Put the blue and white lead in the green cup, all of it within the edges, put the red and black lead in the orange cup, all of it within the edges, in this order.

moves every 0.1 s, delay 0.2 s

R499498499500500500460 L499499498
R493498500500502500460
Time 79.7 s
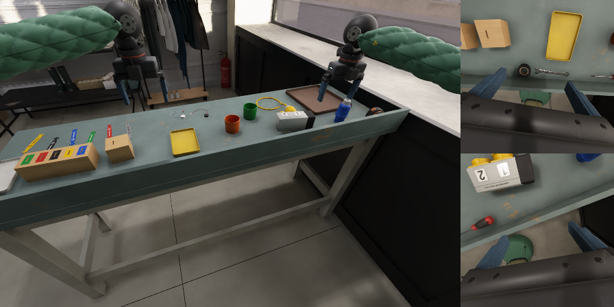C541 R598587423500600500599500516110e669553320 L433576398500600500599500517110e340537313

R483500503500505500460
R470502508500509501460
R458503512499513501466
R449504514499516501500
R446505514499517501500
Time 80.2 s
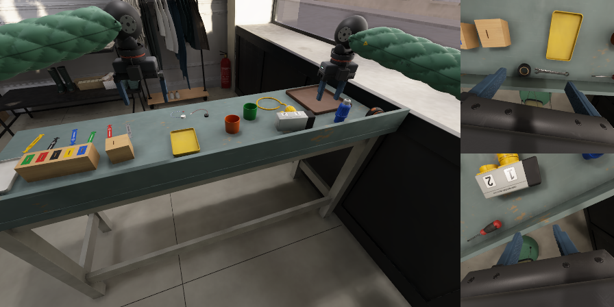C541 R587588427499600499600501504042e663554328 L433576398500600500599500517110e340538313

R449505514499517501500e466502536 L499498499
R447505514499517502500
R447504514499518502500
R447505513499517501500
R446505514499517501500
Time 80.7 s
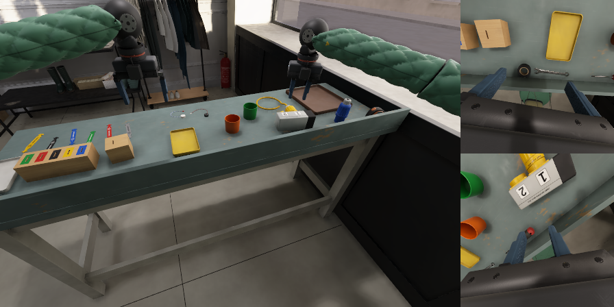C541 R560591435496600497596503474042e648554344 L433576398500600500599500517110e341537313

R448505514499517501500
R447505515499517502500
R448505515500517502500
R447505514500517501500
R446505514499517501500e450503526
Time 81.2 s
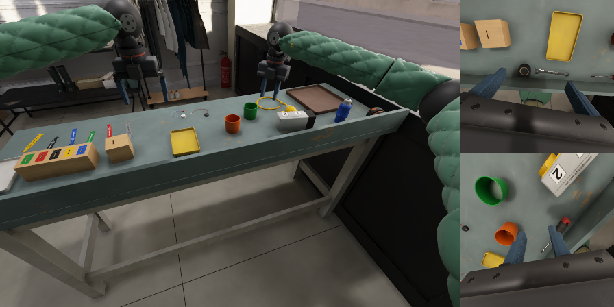C542 R534595443493600496584504445042e629557357 L433576398500600500599500517110e341537313

R447504515499517502500e450502524
R447504515500517502500
R450506514500517501500 L500500498
R448504515500517501500
R448505515499517501500
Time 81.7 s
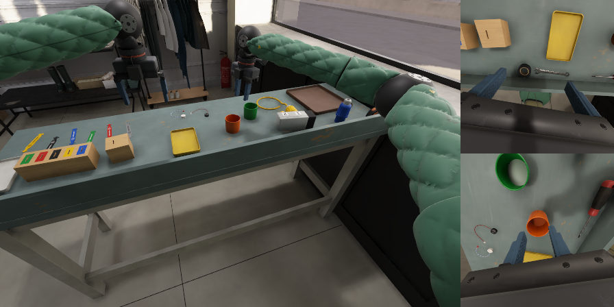C542 R507598451490599497563504423042e607557368 L433576398500600500599500517110e341537313

R448505515499517502500
R448505515500517502500
R450505514500517502500
R454505513499518501500
R461506511499519501500
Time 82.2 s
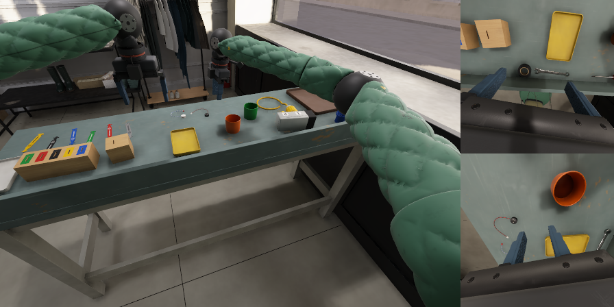C542 R480602459487599498537503407042e581558375 L434576398500600500599500517110e342537312

R466508510500517502500
R464513511500515502500
R462518512500513501500 L502498499
R459524512500513501500
R460530511500514501500
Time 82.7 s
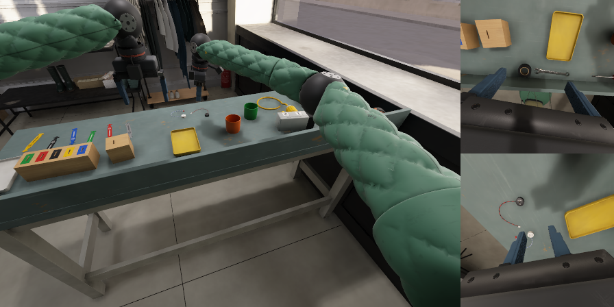C542 R459608466485599500508501400042e559560376 L434576398500600500599500517110e342537312

R462535510500515501500
R470531508500513501500
R479524506500511501500
R490513503500507501500
hold
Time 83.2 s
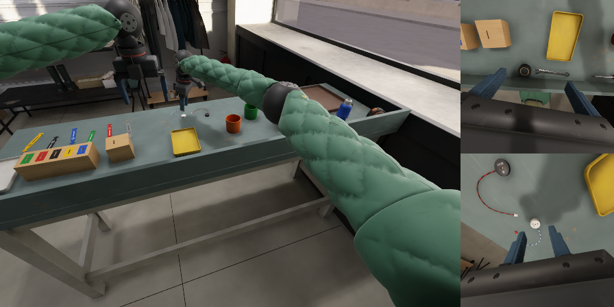C542 R442624472484599502484500401042e536566374 L434576398500600500599500517110e343537313

R501499499
hold
hold
R501502498
R502509498
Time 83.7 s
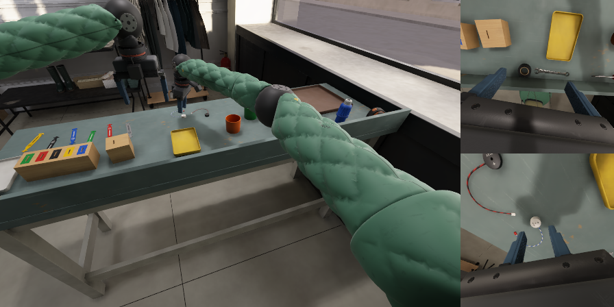C542 R440626472483599503482500402042e533567373 L434576398500600500599500517110e342537313

R503515498
R503516498
R502515498
R501513498
R501508498
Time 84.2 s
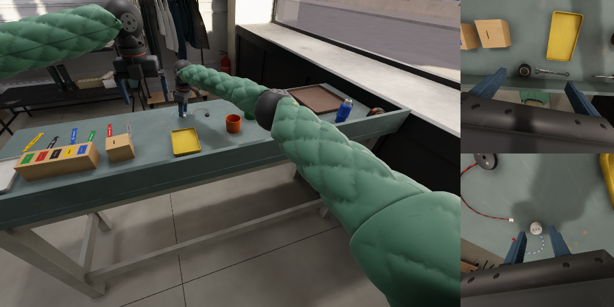C542 R441633472483599503482500402042e533570373 L434576398500600500599500517110e342537313

R502502498
hold
hold
R503499498500500500472
hold
hold
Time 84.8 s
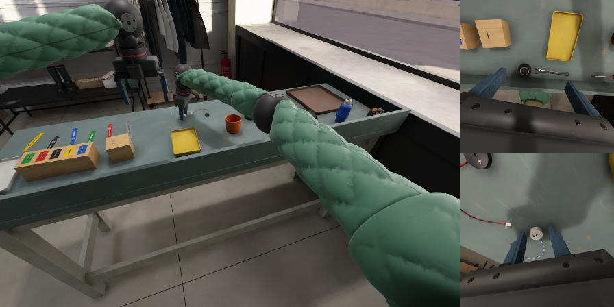C542 R441635472483599503482500402042e532572373 L434576398500600500599500517110e342537313

R502499498
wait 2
R502498498
R502495498500500500490
R502490498
R504481498500499500500
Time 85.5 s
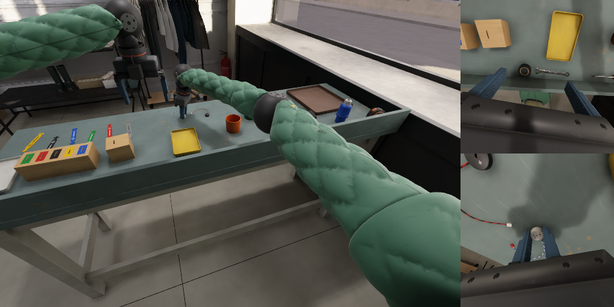C542 R441635472483599503482500402022e532571373 L434576398500600500599500517110e342537313

R506473498501497500500
R510465498501495499500
R513459498500493499500
R518453498500490498500
R523452497500488498500
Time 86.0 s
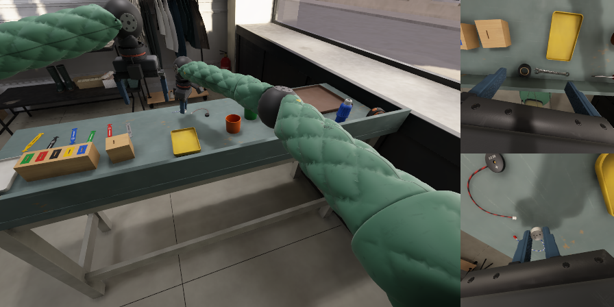C542 R443624472484599503487501401022e538564374 L434576398500600500599500517110e342537313

R528454497500487498500
R533457498500487498500
R539462498501486497500
R543470497501486497500
R549477497500486497500
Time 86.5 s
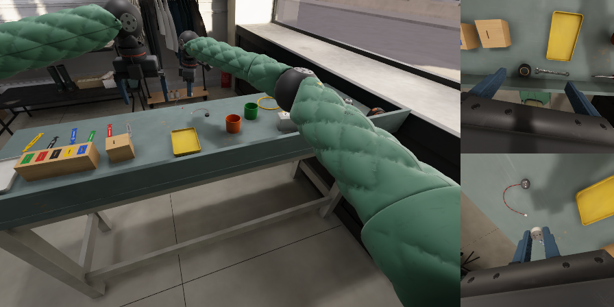C542 R456601471488599501509502400022e551553376 L434576398500600500599500517110e342537313

R552485497500486497500
R555491498500486497500
R555495498500486497500
R556497497500486497500
R557498497501487497500
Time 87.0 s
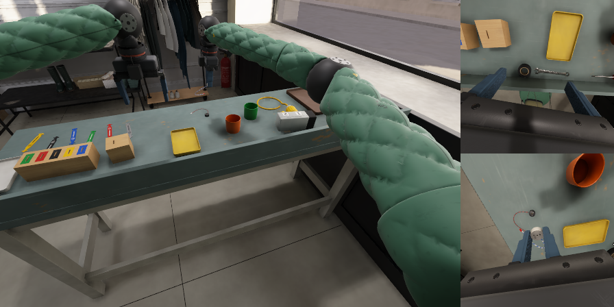C542 R482593471493600500534502406022e573550376 L434576398500600500599500517110e342537313

R557498497500487497500
R555499497500487497500
R556499498500488498500
R553500498500490498500
R551500498500492499500
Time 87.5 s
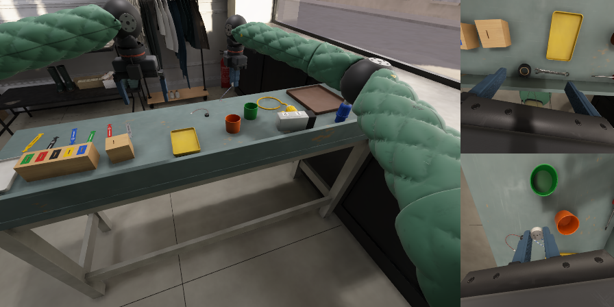C542 R510593470498600500555501417022e595550372 L434576398500600500599500517110e341537312

R544501498500495499500
R538501498
R528501498
R519500498
R513499498
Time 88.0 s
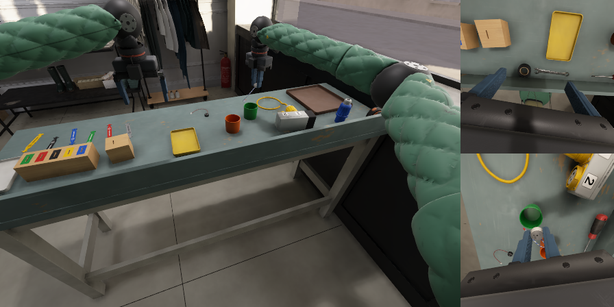C542 R533594470500600500563500423022e609551367 L433576398500600500599500517110e341537313

hold
hold
hold
hold
R500498499
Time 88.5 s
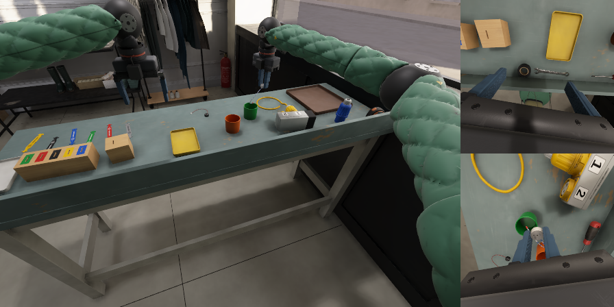C542 R537594469500600500563500423022e612551366 L433576398500600500599500517110e341537313

hold
R500497498
R500496497
hold
hold
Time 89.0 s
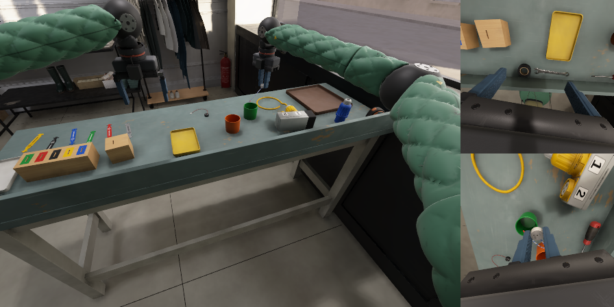C542 R537594469500600500563500423022e612551366 L433576398500600500599500517110e341537312

hold
R499499499
hold
hold
hold
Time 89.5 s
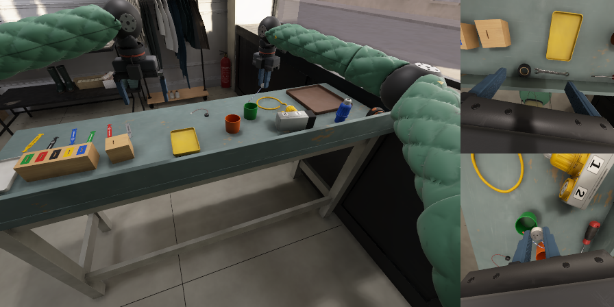C542 R537594469500600500563500423022e612551366 L433576398500600500599500517110e341537313

hold
hold
hold
R503505499
R506513500
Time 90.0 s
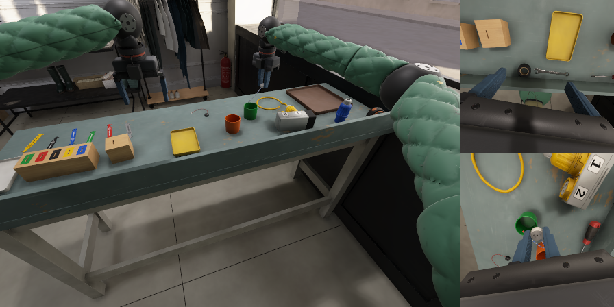C542 R537594469500600500563500423022e612551366 L433576398500600500599500517110e341537313

R506521504
R504523509
R501524513
R498523515
R492522513
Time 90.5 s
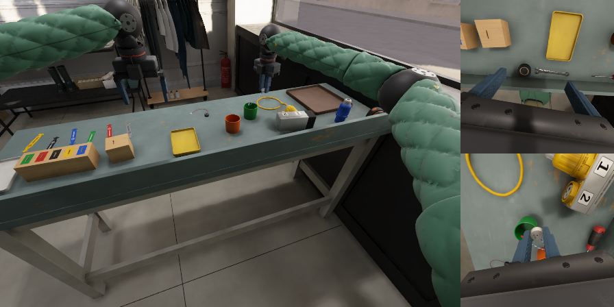C542 R540603472500600499563500423022e610556367 L433576398500600500599500517110e341537313

R489521511
R484518508
R483515505
R482510496
R484505488
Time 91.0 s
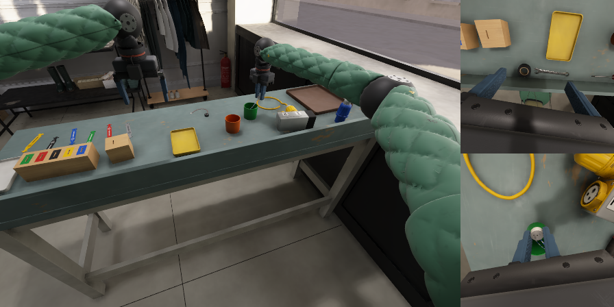C542 R534614479500600499563500423022e601560370 L433576398500600500599500517110e341537312

R485501483
R487502483
R492508488
R496515494
R499520497
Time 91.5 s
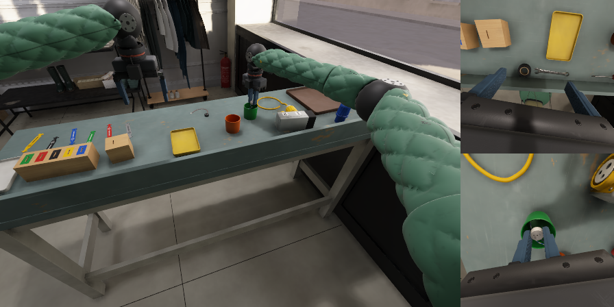C542 R526618473500600500563500423022e602562369 L433576398500600500599500517110e341537312

R500521498
R501519499
R500515499
R500513498
R500512498
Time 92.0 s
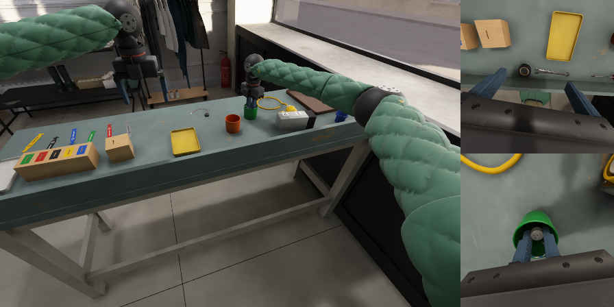C542 R526628472500600500563500423022e601567369 L434576398500600500599500517110e341537312

R500507499
hold
hold
hold
R501498499501500500510
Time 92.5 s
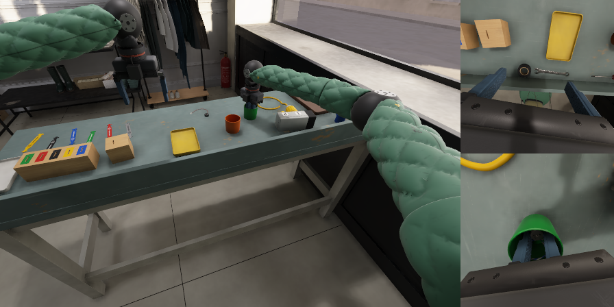C542 R526633472500600500563500423022e601569369 L433576398500600500599500517110e341537312

R501498499501500500504
hold
hold
hold
hold
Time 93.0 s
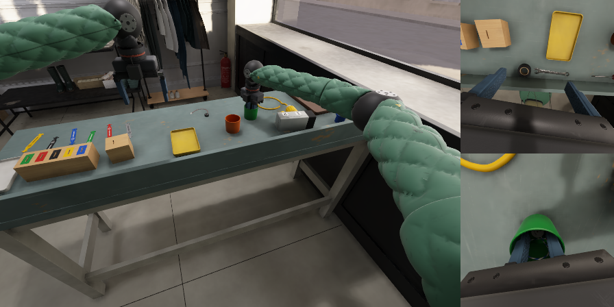C542 R526633472500600500563500423026e602569369 L433576398500600500599500517110e341537313

hold
R500489498
R500479498
R500468499
R500464499
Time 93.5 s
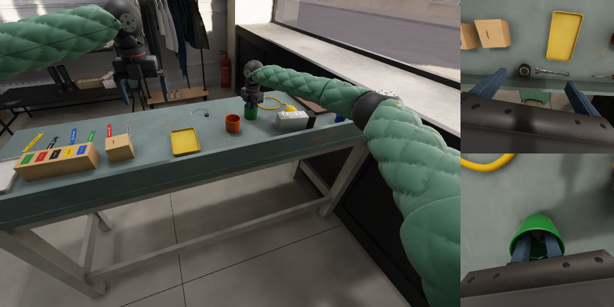C542 R526631472500600501563500423026e602567369 L433576398500600500599500517110e341537312

R498461499
R495462499499499500500
R484468500499495500500
R472477500500490500500
R459488500500486500500
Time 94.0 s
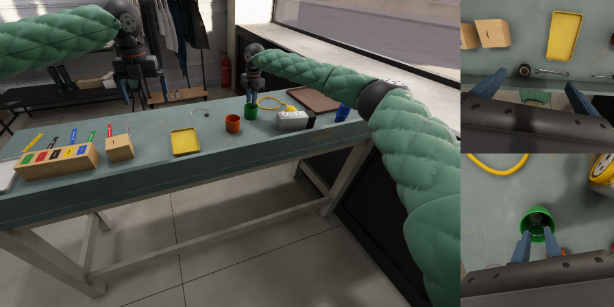C542 R523611472500600500566500424026e600559370 L433576398500600500599500517110e341537313

R451493501500484500500
R449499501500483500500
R448499500501482500500
R453502500501482500500
R456506500500482500500
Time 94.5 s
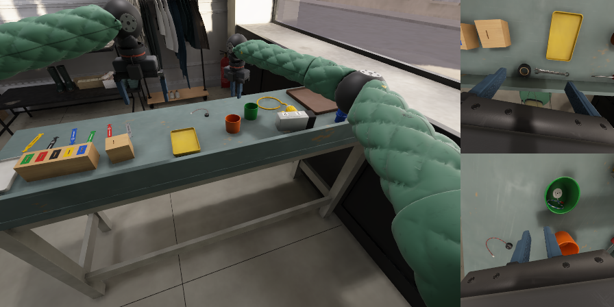C542 R500609473500600500584500446026e581557375 L434576398500600500599500517110e342537312

R460513500500484500500
R461519500501485500500
R464524500501486500500
R468526500500486500500
R476522500500488500500
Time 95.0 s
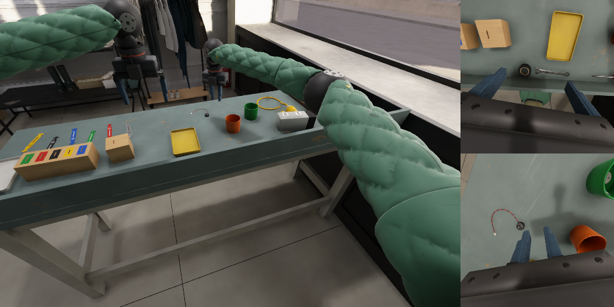C542 R480616474500600500595500470026e560560376 L434576398500600500599500517110e342537312

R483517499501491500500
R493508499
hold
R502498499500500501500
hold
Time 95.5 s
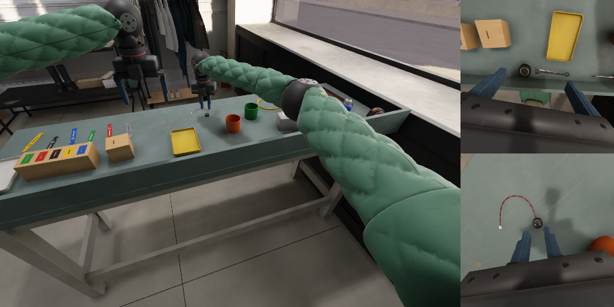C542 R470625474501600500599499485026e552564376 L434576398500600500599500517110e342537312

hold
R501504499500500500517
R501511499
R501515498
R502515498
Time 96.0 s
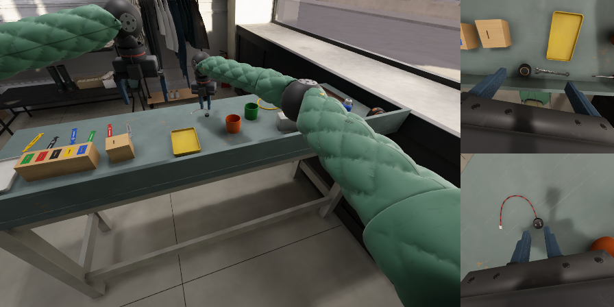C542 R470627475500600500599500485038e551565376 L434576398500600500599500517110e342537313

R502514499
R502513499
R501507498
R501502498
hold
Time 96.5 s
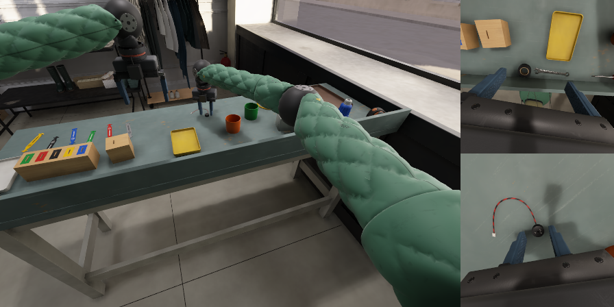C542 R470635475500600500599500485043e550569375 L434576398500600500599500517110e342537313

hold
R501498498500500500471
hold
hold
hold
hold
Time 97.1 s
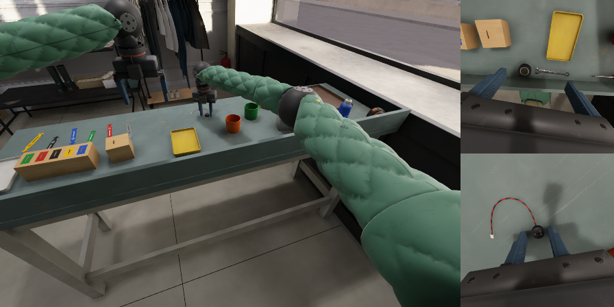C542 R470635475500600500599500485022e550569375 L434576398500600500599500517110e342537313

hold
R501497499
R501494499500500500490
R501490498
R502482497
R504474497
R506464496
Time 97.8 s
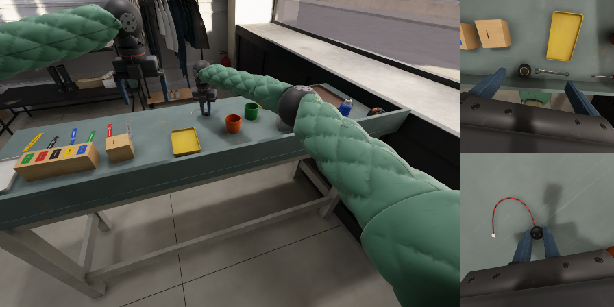C542 R470633475500600500599499485022e551567375 L434576398500600500599500517110e342537312

R507458493
R509451491
R511449489
R516450486
R520453481
